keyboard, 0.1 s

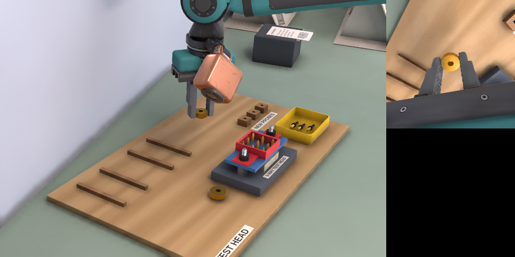R 38 503 1045, 0 100 0, 94 0 35, 27. Camera 575, 2 46 89, 100 -5 0

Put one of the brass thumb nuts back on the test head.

> d11 r5 s6 q4 x27
